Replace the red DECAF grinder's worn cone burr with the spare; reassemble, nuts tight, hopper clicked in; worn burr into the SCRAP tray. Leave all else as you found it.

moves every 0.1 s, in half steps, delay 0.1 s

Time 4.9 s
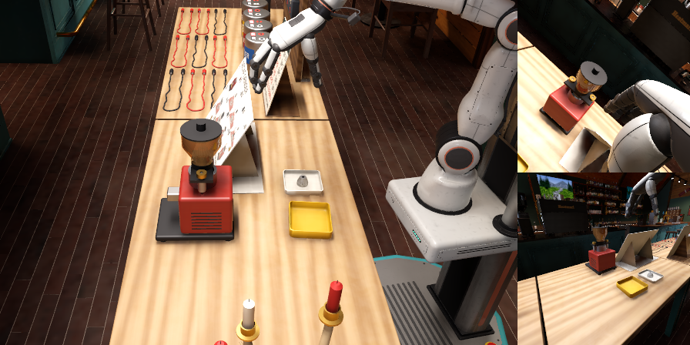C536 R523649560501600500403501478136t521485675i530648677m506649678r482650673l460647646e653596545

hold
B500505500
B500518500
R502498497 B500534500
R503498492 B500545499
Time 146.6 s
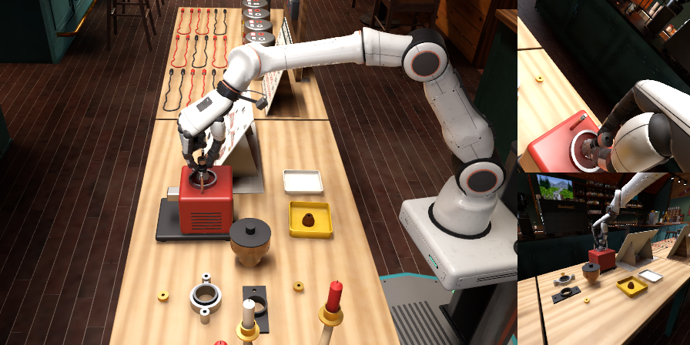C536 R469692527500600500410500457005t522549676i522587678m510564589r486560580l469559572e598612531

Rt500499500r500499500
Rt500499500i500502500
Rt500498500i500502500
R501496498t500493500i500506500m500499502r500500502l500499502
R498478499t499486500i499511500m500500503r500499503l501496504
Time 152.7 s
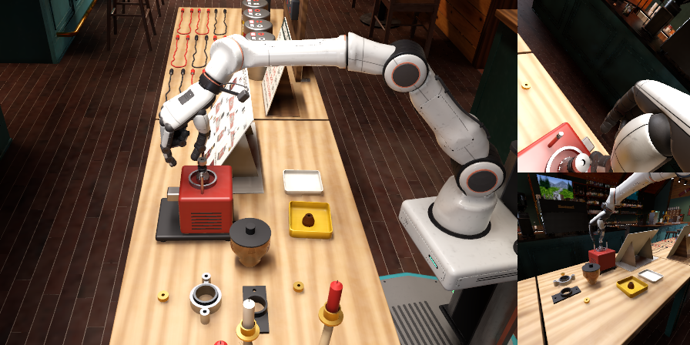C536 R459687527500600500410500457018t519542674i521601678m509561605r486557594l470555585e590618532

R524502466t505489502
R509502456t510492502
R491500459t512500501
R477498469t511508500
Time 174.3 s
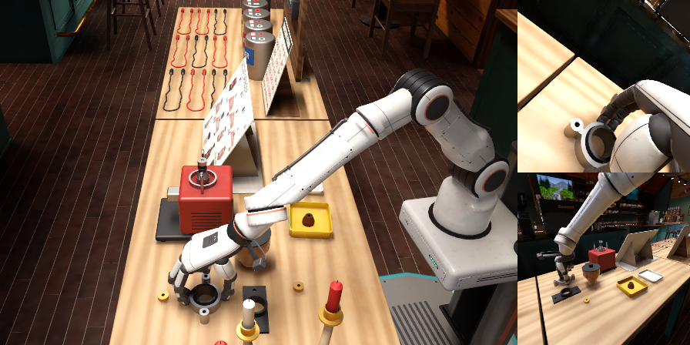C536 R476738456500600500400500496070t521520677i534612678m509611678r486557593l470555584e591621498

Rt502512499i499493499m500493499r500501496l500501497
Rt502513499i500492499l500501497
Rt502514499r500501497
Rt502515499m500493499
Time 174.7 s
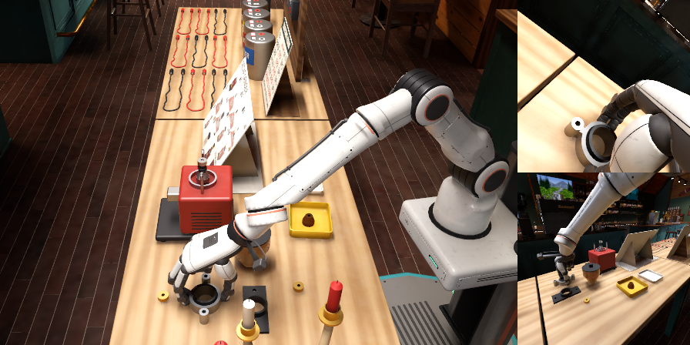C536 R476738456500600501400500496069t521521676i534611678m509611678r486558588l470557579e591621498

Rt502516498i499492499r499501498l500500499
R502496501t502517498i499491499m500492498l500500499
R501476506t502518498r499501498
R501448510t502519498i499490499m500491498l501500499
R498418525t502520497r500500498l501500499
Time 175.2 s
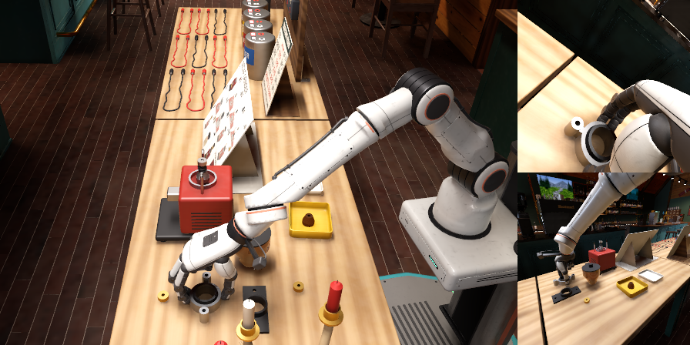C536 R476736457501600501400501496068t522521677i534611678m509611678r485559585l469557578e592621499

R496400540t502521497i499489499m500491498l501501498
R495396549t501522497m500490498r500501498
R495396553t501523497i499488499
R495400556t501524496i498487498m500489497
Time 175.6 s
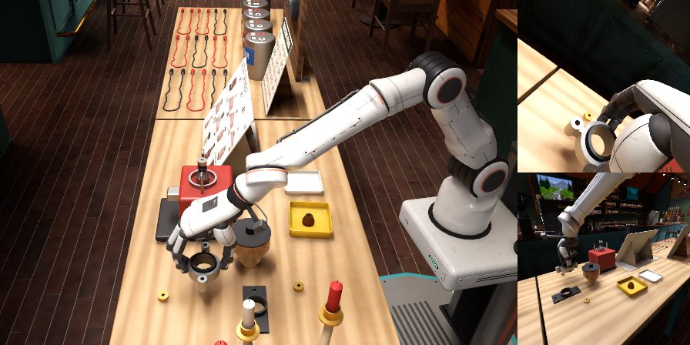C536 R475716465500600500400500496068t522522677i534611678m509611678r486559583l469558576e598614504

R496402559
R496404563t501526495i498486498m500488497r500500499l500500499
R493406567
R494410570t501528495i499485498m500487497r500501498
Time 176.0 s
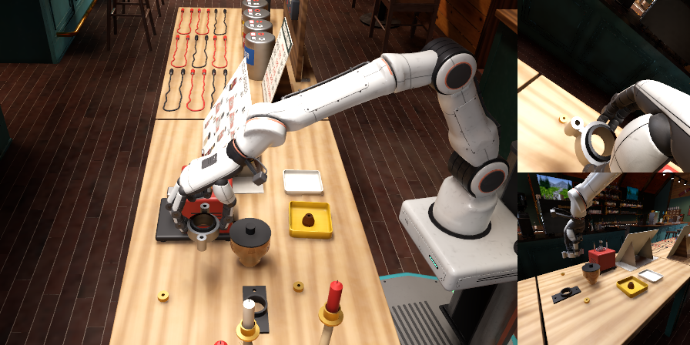C536 R474696478500600500400500496068t522522677i533611678m509611678r486560583l469558575e604608511

R494418574
R491438589500498500500t502530495r500501498l501501499
R490462602t502531494i498484498m499486497
R491484608
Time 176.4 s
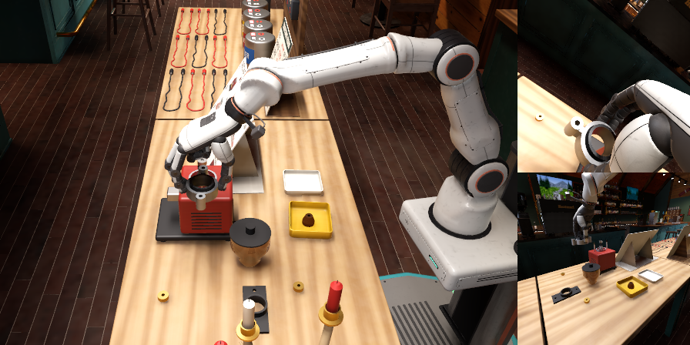C536 R472681495500600500400500495068t522522677i534611678m509611678r486560581l469559574e607606516

R491492608t502532494i498483498m499485497r499501499l500500499
R491494608
R491496601
R494504574
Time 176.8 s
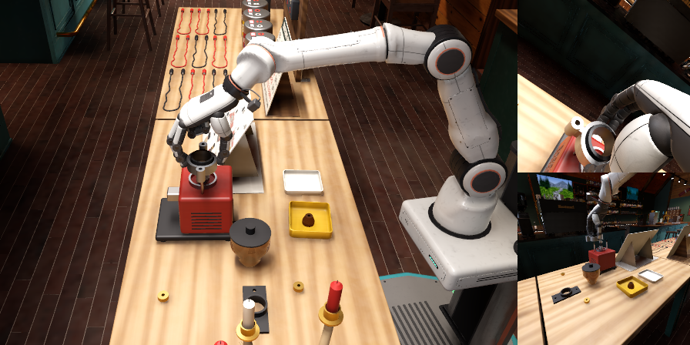C536 R470680519500600500400500495067t522522677i533611678m508610678r485561580l469559573e606606523

R497512546
R501508522
hold
hold
